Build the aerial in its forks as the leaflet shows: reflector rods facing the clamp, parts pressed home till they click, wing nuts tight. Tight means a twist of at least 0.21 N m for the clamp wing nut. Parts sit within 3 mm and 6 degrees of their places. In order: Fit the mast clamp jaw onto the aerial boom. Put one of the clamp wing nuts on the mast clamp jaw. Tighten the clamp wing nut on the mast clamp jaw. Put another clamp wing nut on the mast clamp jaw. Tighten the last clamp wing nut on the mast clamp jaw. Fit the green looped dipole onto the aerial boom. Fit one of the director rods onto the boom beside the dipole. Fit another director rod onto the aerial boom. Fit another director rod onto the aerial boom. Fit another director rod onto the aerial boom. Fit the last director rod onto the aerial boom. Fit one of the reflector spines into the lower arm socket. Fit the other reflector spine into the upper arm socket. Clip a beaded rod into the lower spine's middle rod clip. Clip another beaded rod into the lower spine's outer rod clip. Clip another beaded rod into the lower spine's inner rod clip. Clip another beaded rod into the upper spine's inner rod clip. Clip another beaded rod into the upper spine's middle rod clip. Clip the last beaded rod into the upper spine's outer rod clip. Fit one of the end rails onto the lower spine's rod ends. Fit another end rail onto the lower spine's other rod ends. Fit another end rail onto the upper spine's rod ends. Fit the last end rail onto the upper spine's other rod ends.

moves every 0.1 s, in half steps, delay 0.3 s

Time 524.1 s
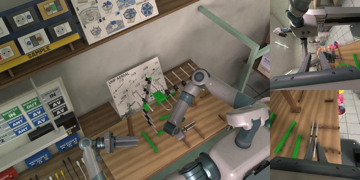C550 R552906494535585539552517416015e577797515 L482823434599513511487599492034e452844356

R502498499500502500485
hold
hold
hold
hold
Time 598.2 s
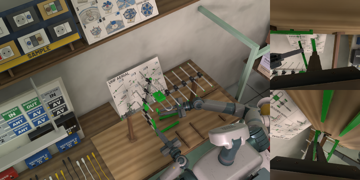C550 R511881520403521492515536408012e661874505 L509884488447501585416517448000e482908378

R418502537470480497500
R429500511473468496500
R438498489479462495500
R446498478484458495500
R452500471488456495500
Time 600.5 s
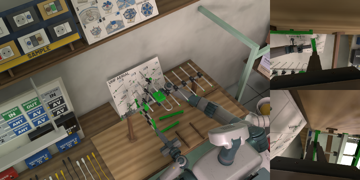C550 R480884529417517448553501415012e602869510 L509884488447501585416517448000e482908378

R507496487
R507496487
R509498487
R509498487
R509498487
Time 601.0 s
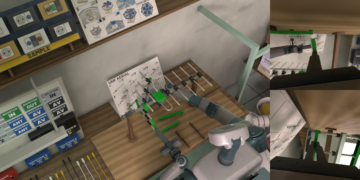C550 R480884527416518448553501415012e605870511 L509884488447501585416517448000e482908378

R507498487
R506498490
hold
hold
hold
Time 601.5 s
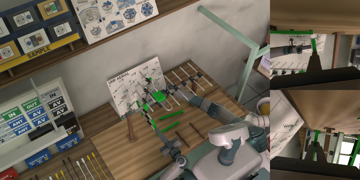C550 R482884525417518448553501415012e607871510 L509884488447501585416517448000e482908378

R504498491 L497500504
R506498490 L495500507
R507498487 L494500510
R508498485501500502500 L491500513
R510498484
hold
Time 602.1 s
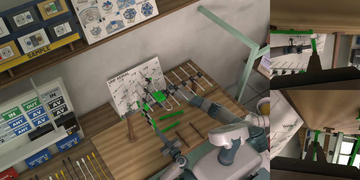C550 R482884525416518448553501415012e608872510 L509884488447500585416517448000e482908378

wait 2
R507498487 L494498510
R506498490500498500500 L495498507
R504498494 L501500497
R501498497503500501516 L507500487
L511504474497502499500
L511508461495502498500
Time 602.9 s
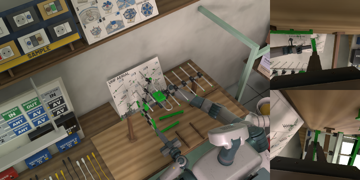C550 R482884525416518449552501415012e609872510 L509884488447500585416517448000e483908378

R503498501500500500500 L490522462486504494500e476492470
R508496503 L464538473477506489500e452478471
R518494509 L437552491468508485500
R531492513500502500500 L422562506462508483500
R546492510504506498500 L419562517459508481500
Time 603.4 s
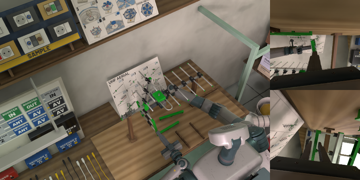C550 R483884525416518449552502415028e610872510 L509886482449505586416516449000e480907373

R559492501505512497500 L420554518458508479500
R574496483511520495500e621514504 L424542514460508478500
R588500466513524491500 L428530508460508478500
R603510448515522486500 L434518498459506476500
R607520432514514484500 L438506489457506477500
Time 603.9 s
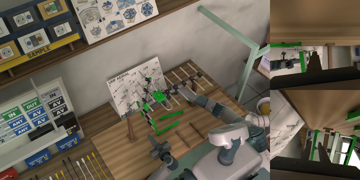C550 R489883526414519452549503413028e617873511 L494898484455532584415513449000e467900371

R603534425510500479500 L440496474457506477500
R598546423507486474505 L441488463459506476500
R595554427503478471500e561470505 L443480450458506474500
R591554431503474471500 L447474439458506474500
R573542445502478477500 L452466428458506474500
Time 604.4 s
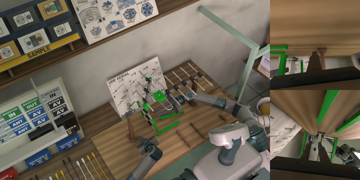C550 R509886516412533466538507408028e648873510 L480902484467562571414512450000e450885373

R552528460503484483500 L455464415459504476500
R528516477502490490500 L456462404459504476500
L455464393459504476500
L454466382459504476500
L456470374462502479500
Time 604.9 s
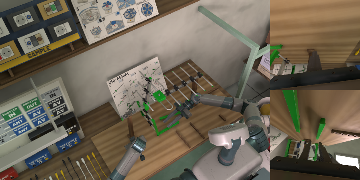C550 R527896503425549455552501414033e660867511 L467896469484587547415512449000e435865369

L458474369464502482500
L460478363466502486500
L462478362470502490500
L462480360474500493500
L465482361479500497500
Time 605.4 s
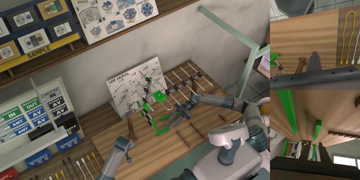C550 R527897502427550454553501415033e659867511 L457889444499598522415511448000e427849353

L468482362482500500500
L471484367485500501500
L473486377486500503500
L480490403
L486492433493502504500
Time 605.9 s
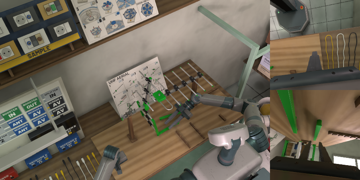C550 R527897502427550454553501415033e659867511 L450886418502600507415505447000e427836333

L494494465
L499496485
hold
hold
hold
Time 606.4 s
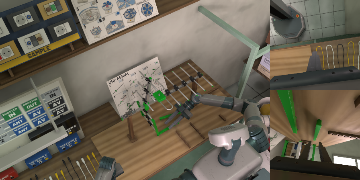C550 R527897502427550454553501415033e659867511 L445884399500600500415500448000e431818315

R506508504 L502498499
R511520508499500498500
R511536508
R507544505
R505544502
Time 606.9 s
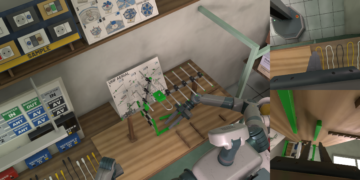C550 R528898502427550454553501415033e659867511 L445884398500600500415500448000e431818314

R503534501
R503520501
R502508499
hold
R502500499500500500467
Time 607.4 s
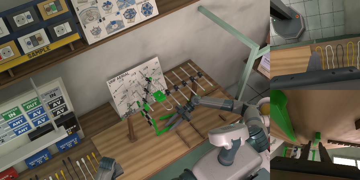C550 R529907503427551454553500415033e659871508 L445884398500600500415500448000e431818315

hold
hold
hold
hold
hold
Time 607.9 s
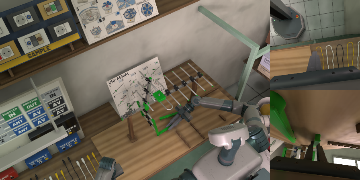C550 R529907503427551454553500415014e659871508 L445884398500600500415500448000e431818315

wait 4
R503498501
hold
hold
R503494501 L508488512504500494500
R504492498 L519476529508500489500
R505486497 L534456559512500480500
R506482495 L546440582517500471500
R511480490 L558426601520500465500
R514480484503498501500 L561418608523500461500
R519482479 L563416611525500460500
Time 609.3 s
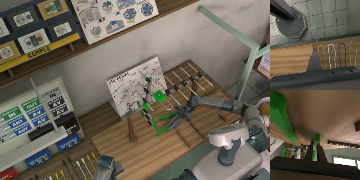C550 R529906503427551454553500415014e659871508 L447880403505600504415507448000e430820317

R521482476504498500500 L563414611525500460500
R521484476 L563412611527500460500
R524482472504498500500e523482502 L563412611527500460500
R530476462506496499500 L563410611527500460500
R537464450510494497500 L561410612525500460500
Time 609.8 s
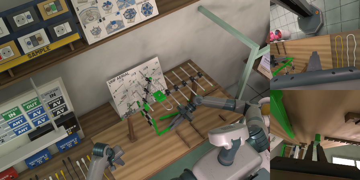C550 R532902500427552455554502416014e664868508 L461862428535591521422540452000e425834338

R545450430513490495500 L562410610526500462500
R550436414516486492500 L561410611526500462532
R547422407520480490500 L560408609527498460500
R538408407521474489500 L558408610527498460500
R523400417525468487500 L558408610527498460500
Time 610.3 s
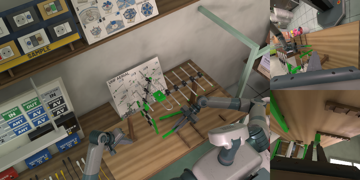C550 R539895490430556456557506418014e671861509 L474844452559573535438569462000e425842359

R509394428527466486500 L557406608527500460500
R497390445529464487500 L557406608527500460500
R491390460530464489500 L556408606525500460500
R485394474531464491500 L555414600524498463500
R480400483532464493500 L554426589520498469500e538524588
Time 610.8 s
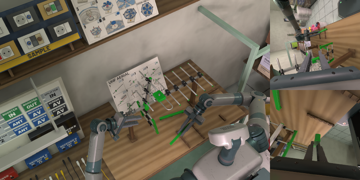C550 R545878474442568455570513430014e665853517 L485826473575548546459588475032e428848377

R478408493534466496500e385402538 L551448570516498478500e534518568
R477414498537468497500 L549472552509498487500e526512552
R478422505538470499500 L542490535505498493500e520510535
R475426508538470501500 L535498520
R476432510539472502500 L524502512
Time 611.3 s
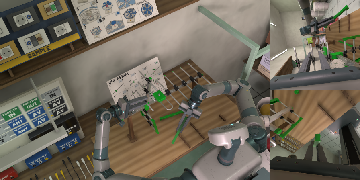C550 R541856468459582459587522455014e639835528 L496810494584521551482598489032e436853397

R474438511541474502500
R477444512542474503500 L508500503
R477446512542476503500 L504498498500500500468
R477446512542476503500
R475448513542476503500
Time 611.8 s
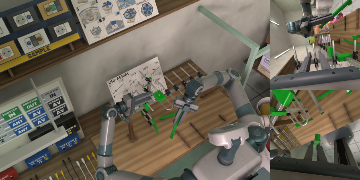C550 R535840471466592478594531485014e618812530 L503809499584517552486599491032e439855402

R475448513544476502500
R472448512544478502500e459418481
R471448513544478502500e472402476
R466446517544478502500e477404473
R462446522541476502500e485404470
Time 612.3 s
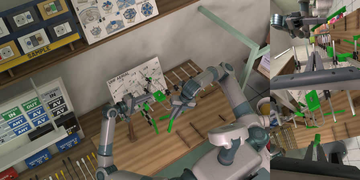C550 R530830473466594499594533510014e609799528 L503809499584517552486599491006e439855402

R454446528541476502500e482416469
R447450536540476500500e479434472
R442454541538476501500
R449464537530480501500
R463474528521486501500
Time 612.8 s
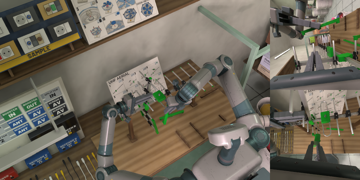C550 R522819478464591522590527535014e603778522 L503809499584517552485599491006e439855402

R481486516
hold
hold
hold
hold
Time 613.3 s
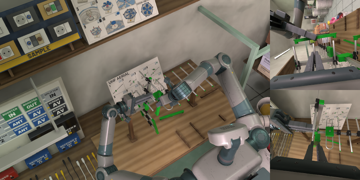C550 R512812485461585535584517551014e599772518 L503809499584517552486599491006e439855402

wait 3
R504494498
R505490497
R505486497
R507486496500498500500
hold
R505494497
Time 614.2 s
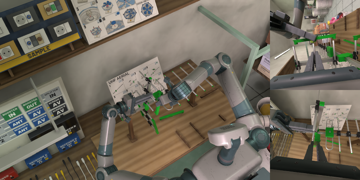C550 R512812485461585535584518552014e599772518 L503809499584517552486599491006e439855402

R504496498
hold
hold
hold
hold
R501498497
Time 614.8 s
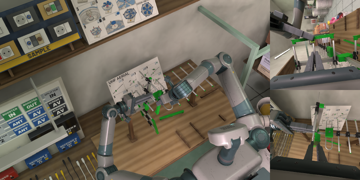C550 R513810485460585535583518552014e600771518 L503809499584517552486599491006e439855402

R496498496
R491496496
R488496495500502500500
R488494495
R490496494
hold
R499498498
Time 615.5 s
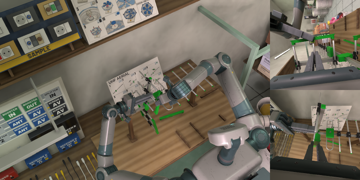C550 R511810484461585535584517552014e598770517 L503809499584517552486599491006e439855402

R499498503
R497498508
R496498509
R496498509
R496498509
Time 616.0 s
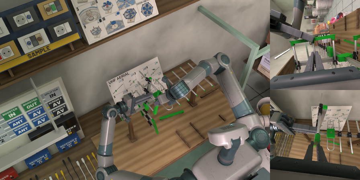C550 R510809484461585535584517552014e597770517 L503809499584517552485599491006e439855402

R496498509
R496498509
R496498509
R496498509
R497498508
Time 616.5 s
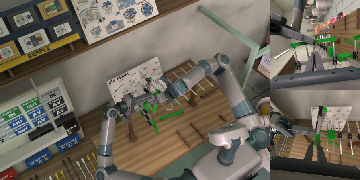C550 R508809487461585535584517552014e597771517 L503809499584517552486599491006e439855402

hold
R502498499 L502498499
R504498498
hold
hold
hold
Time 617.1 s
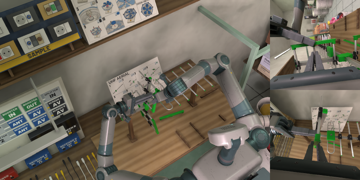C550 R507809488461585535584518552014e597771517 L503809499584517552486599491006e439855402

hold
L504498498
R503498501502500499500 L504498496
R500498504 L507498492
R499498507 L510498488
R496498511 L511498486
R497498513 L511498486
R496498513
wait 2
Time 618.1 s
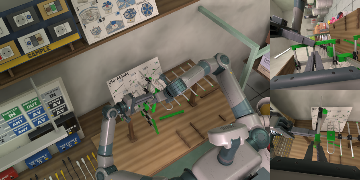C550 R507809488461585535584517552014e596771517 L503809499583517553486599491006e439855402

hold
R496498513 L513498482
R495498516 L515498481
R494498519503500501500 L516498478
R494498519 L516498478
R494500519 L516500478
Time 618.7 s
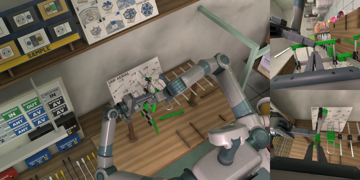C550 R507809488461586534584517552014e596771517 L503809499582517554486599491006e439855401

L515500481
hold
hold
R497500513503500501500 L512500487500506500500
R498500510 L507500492500504500500
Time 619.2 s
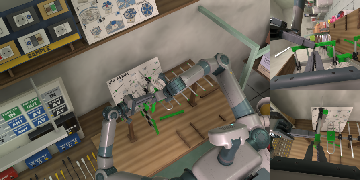C550 R507809489461586534584517552014e596772517 L503809498582516555486599491006e438855400

R500498504 L504498496500502500500
R503498501502500499516 L502498499500502500526
R504498498 L500498500
L500498500500500500500
hold
hold
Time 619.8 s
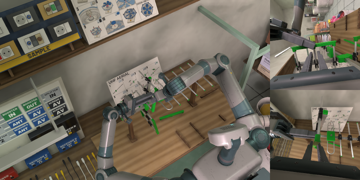C550 R506809489462586534584517552030e596772517 L503809498582516555487599491032e438856400

R505496497 L500496496
R507496496 L494496492
R511490490 L478494482
R516486483 L463496467
R520480477 L451502444
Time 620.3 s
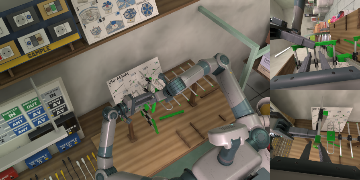C550 R507809488462586534584516552030e596771517 L502809498582516555487599491032e438856400

R524478472 L445514423
R530480476497500499500e521472494 L443526406e479522401
R538486483e538464494 L444534394e483524387
R551500499496502496500e549476504 L446540389e488524378
R564514512495502494500 L448542385e495524375
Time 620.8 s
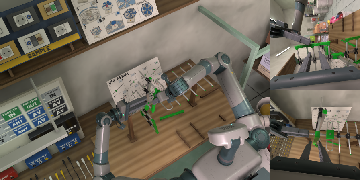C550 R510806485462586534584516552030e597769516 L493810488582516555487599491032e436857392

R582526525491504491500 L448544385e500522372
R599536535487506488500 L447544386e506518376
R615542540487508487500 L447544386e512514377
R623546543484508486500 L446542384e516510382
R630548544486508485500 L446542384e520508384
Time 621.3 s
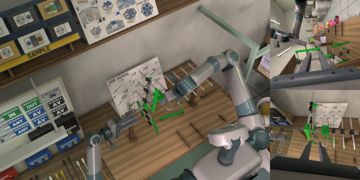C550 R524809487466589531586515550030e611767519 L479820462582516555487599491032e433862360

R631548546486508485500 L446542384e525506391
R631548546486508485500 L447542388e529506402
R629548547485508483500 L452540397e529506416
R631550546483508484500 L463532418
R631548546485508483500 L473522442e519516475
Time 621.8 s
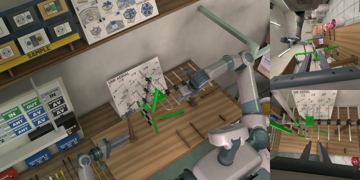C550 R548818495476594523589512544030e630775524 L468828440582516556487599491032e436864339

R631548546486508485500 L486510469
R628548545486506485500 L497504486
R628548545486506485500
R628546545486508485500e614548464
R625544544486508485500
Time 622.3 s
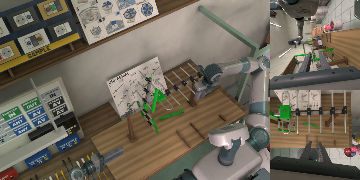C550 R575828505487598513592507538030e657787524 L461833427582516555487599491032e442866326

R618542539487508487500
R594532531490506489500
R567524522494504492500
R537512511497502495500
hold
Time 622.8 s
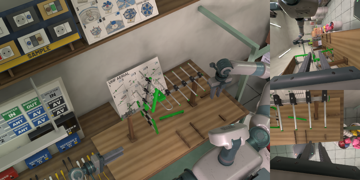C550 R601838514497600503595502532030e681798517 L461833426582516555487599491032e442867326

R504500500
hold
hold
R502494499 L502494499
R502480499e498480501 L502482499e500484504
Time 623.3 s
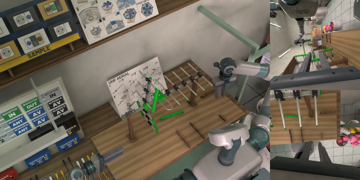C550 R607841517500600500595500531030e688801513 L461833426582516555487599491032e442867326

R502462499e498460501 L502462499e500466504
R501444497e498444501 L501444497e499448503
R503436496e496442502 L501434497e496442504
R503434496e495444503 L501434497e496442504
R502440499e495444503 L502440499e497444504
R502452499e498448501 L502452499e503448501
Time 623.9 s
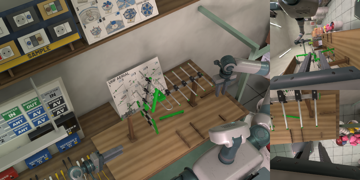C550 R607835517500600500595500531030e687796513 L461828426582516555487599491032e442862327

R502470499e500462500 L502470499e504464500
Le503482501
hold
hold
hold
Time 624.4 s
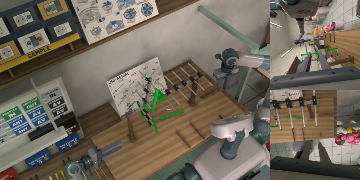C550 R607824517500600501595500531030e687784513 L461817426582516555487599491032e442850327

hold
hold
R498506496502496504500
R494518496505492509500
R486538498506486517500
R479554502508480525500
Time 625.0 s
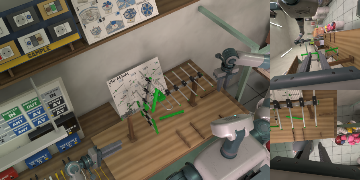C550 R607824517500600501595500531030e688784513 L461817426582516555487599491032e442850327

R471570510509476531500
R468578516510472533500
R464580523513470534500
R463582525513468534500
R465580524515468533500
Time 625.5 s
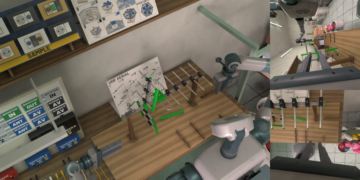C550 R603834518485599505589512543030e696791508 L461817426582516555487599491032e442850327

R465580524517470534500
R463580521519472533500
R461580515521472532500
R454578510525474532500
R445578506527476531500
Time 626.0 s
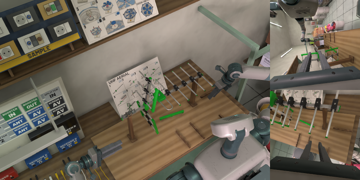C550 R595852523461592508573525564030e705797500 L461817426582516555487599491032e442850327

R436576499529478530500
R428574496532478528527
R419572492534480528500e466546526
R411570489534480528500
R403568491535480525500
